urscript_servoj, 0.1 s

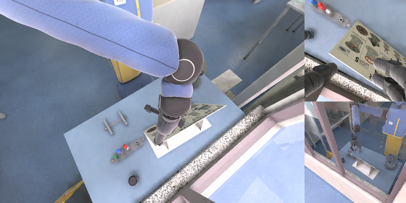R joints 124 28 -128 86 -71 31 25, 873 -245 357, 0 1 -100, -47 88 1, 62, tips 0 -43 177, 15 41 178, -15 41 178. Torso joints 794. Base. Camera 962 -373 922, -35 24 -90, 55 83 0
servoj([2.1646, 0.4953, -2.2380, 1.5037, -1.2418, 0.5420, 0.4330])
rq_move(151)
set_thumb([0.000, -0.043, 0.177])
set_index([0.015, 0.041, 0.178])
set_middle([-0.015, 0.041, 0.178])
set_torso([0.794])
set_base([0.000, 0.000, 0.0000])

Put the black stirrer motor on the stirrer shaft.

servoj([2.1388, 0.5228, -2.2596, 1.4344, -1.2599, 0.5246, 0.3385])
set_index([0.015, 0.042, 0.178])
set_torso([0.795])
set_base([0.000, 0.000, -0.0001])
